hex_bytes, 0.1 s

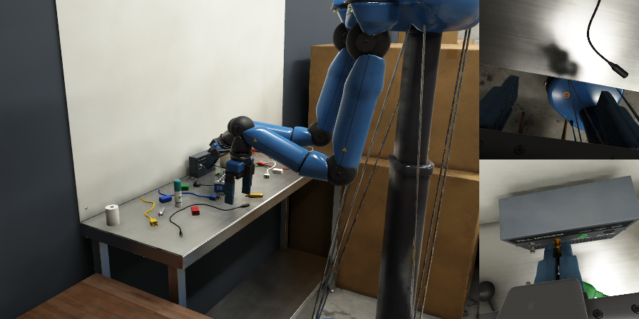R -130 555 1808, -53 78 33, 51 -1 86, 8. L -6 524 1372, -7 100 4, 52 0 85, 94. Base. Camera 606, 0 28 96, 100 0 0

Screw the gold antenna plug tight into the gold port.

8037FB7FC994800953FEA800800800800800800000800800800
